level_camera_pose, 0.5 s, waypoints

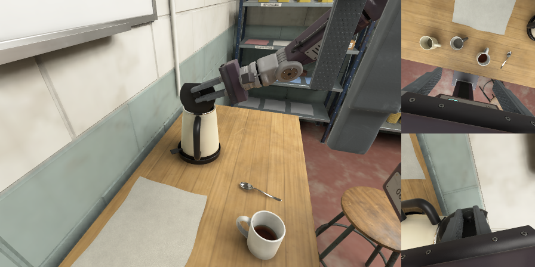R -12 262 585, -89 41 22, -38 -91 15, 23. L 126 86 176, 0 100 0, 31 0 95, 110. Camera 555, -1 57 82, 100 1 0
R497566396411541522462409515023 L532522294500600500531500595110

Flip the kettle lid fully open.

R497566396411541522462409515020
